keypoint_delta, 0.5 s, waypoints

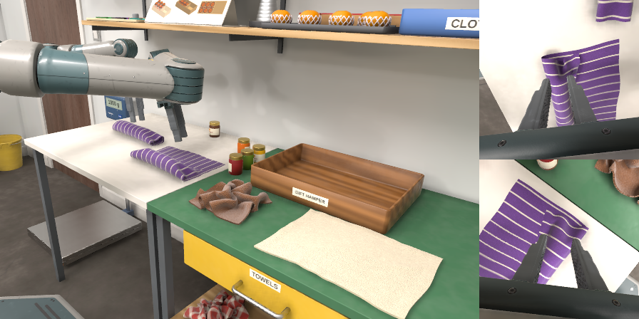R -196 391 1227, 22 97 -5, -22 0 -97, 41. L -385 372 1381, 13 98 -11, 65 0 76, 28. Base. Camera 529, 1 36 93, 100 -3 0

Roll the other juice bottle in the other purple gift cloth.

R450517502535478538571486526 L460495519508498492508498492 B500500500
